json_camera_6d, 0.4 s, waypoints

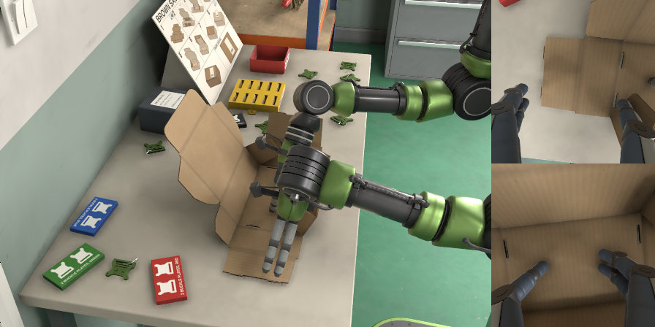R 74 66 1328, -22 72 66, 26 -61 75, 74, tips 0 -46 145, 12 46 147, -12 45 146. L 68 156 1163, -20 80 57, 22 -53 82, 126, tips 0 76 145, 12 -74 147, -12 -74 147. Base. Camera 868, -1 -80 -60
{"right": {"position": [0.074, 0.066, 1.328], "rotation": [-0.940, -0.338, 0.052, 0.259, -0.606, 0.752], "gripper": 0.074, "thumb": [0.000, -0.046, 0.145], "index": [0.012, 0.046, 0.147], "middle": [-0.012, 0.045, 0.146]}, "left": {"position": [0.068, 0.156, 1.163], "rotation": [-0.954, -0.290, 0.072, 0.223, -0.532, 0.817], "gripper": 0.126, "thumb": [0.000, 0.076, 0.145], "index": [0.012, -0.074, 0.147], "middle": [-0.012, -0.074, 0.147]}, "base": [0.000, 0.000, 0.000]}

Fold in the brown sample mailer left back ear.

{"right": {"position": [0.077, 0.081, 1.339], "rotation": [-0.942, -0.330, 0.056, 0.259, -0.614, 0.746], "gripper": 0.083, "thumb": [0.000, -0.055, 0.145], "index": [0.012, 0.046, 0.147], "middle": [-0.012, 0.046, 0.148]}, "left": {"position": [0.014, 0.188, 1.119], "rotation": [-0.971, -0.143, 0.194, 0.238, -0.449, 0.861], "gripper": 0.126, "thumb": [0.000, 0.076, 0.146], "index": [0.012, -0.074, 0.147], "middle": [-0.012, -0.073, 0.146]}, "base": [0.000, 0.000, 0.000]}
